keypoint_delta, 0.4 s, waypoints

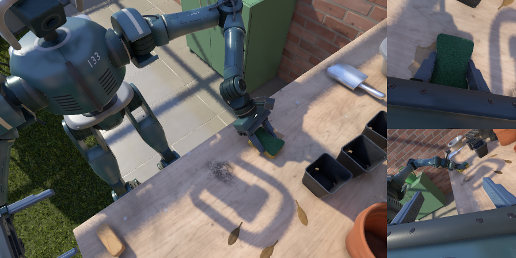R -303 441 91, 83 16 53, 47 32 -82, 110. L 166 666 369, 50 73 -47, -69 0 -73, 53. Camera 688, -8 84 54, 99 10 0

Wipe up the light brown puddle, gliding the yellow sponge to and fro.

R501500500 L535502485503499503497499496
